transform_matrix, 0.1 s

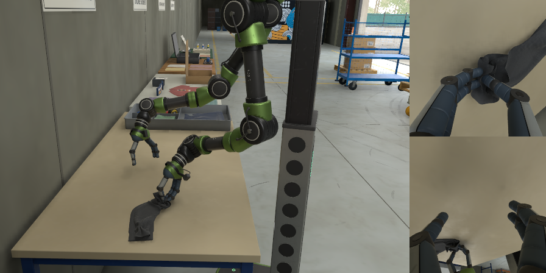R 558 37 902, -22 10 -97, -41 -91 0, 109, tips 0 -64 145, 12 63 147, -12 63 147. L 357 252 841, 16 29 -94, 46 82 33, 0, tips 0 15 144, 12 1 146, -12 0 145. Base. Camera -188 1463 1556, 29 -90 -32, -95 -31 2
right matrix: 0.885 -0.411 -0.218 0.558 -0.400 -0.912 0.095 0.037 -0.238 0.003 -0.971 0.902; gripper: 0.109; thumb: 0.000 -0.064 0.145; index: 0.012 0.063 0.147; middle: -0.012 0.063 0.147
left matrix: -0.872 0.463 0.159 0.357 0.489 0.822 0.292 0.252 0.005 0.333 -0.943 0.841; gripper: 0.000; thumb: 0.000 0.015 0.144; index: 0.012 0.001 0.146; middle: -0.012 0.000 0.145
base: 0.000 0.000 0.000

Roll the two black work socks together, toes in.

right gripper: 0.110
left matrix: -0.872 0.464 0.154 0.356 0.489 0.828 0.274 0.253 -0.001 0.314 -0.949 0.843; thumb: 0.000 -0.010 0.131; index: 0.012 0.021 0.133; middle: -0.012 0.018 0.134
